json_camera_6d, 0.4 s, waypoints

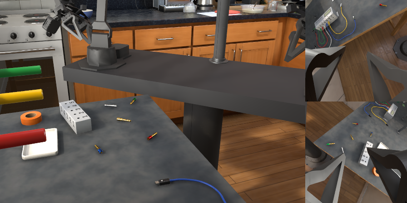R -222 -201 986, 43 87 -26, -38 -8 -92, 46. L 308 -103 672, -51 86 2, 25 12 96, 45. Camera 433, 0 -92 -40
{"right": {"position": [-0.222, -0.201, 0.986], "rotation": [0.817, -0.495, -0.297, -0.384, -0.083, -0.920], "gripper": 0.046}, "left": {"position": [0.308, -0.103, 0.672], "rotation": [-0.822, -0.500, 0.274, 0.247, 0.121, 0.961], "gripper": 0.045}}

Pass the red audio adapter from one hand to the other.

{"right": {"position": [-0.215, -0.185, 0.974], "rotation": [0.832, -0.521, -0.190, -0.258, -0.060, -0.964], "gripper": 0.043}, "left": {"position": [0.264, -0.081, 0.678], "rotation": [-0.746, -0.406, 0.528, 0.489, 0.205, 0.848], "gripper": 0.041}}
